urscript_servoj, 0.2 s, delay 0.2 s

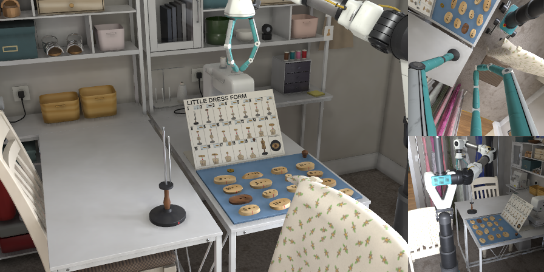R joints 123 54 -104 91 -71 102 127, 496 -265 1325, 1 0 -100, 0 100 0, 45, tips 0 -69 200, 8 5 200, -8 5 200. Torso joints 514. Base. Camera 1037 1018 1698, -29 -87 -39, -95 32 -1
servoj([2.1421, 0.9378, -1.8149, 1.5904, -1.2429, 1.7824, 2.2157])
rq_move(189)
set_thumb([0.000, -0.069, 0.200])
set_index([0.008, 0.005, 0.200])
set_middle([-0.008, 0.005, 0.200])
set_torso([0.514])
set_base([0.000, 0.000, 0.0000])

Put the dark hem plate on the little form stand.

servoj([1.9868, 1.1190, -1.9008, 1.7867, -1.3954, 1.5800, 2.1996])
set_thumb([0.000, -0.069, 0.199])
set_middle([-0.007, 0.005, 0.199])
set_base([0.000, 0.000, -0.0003])
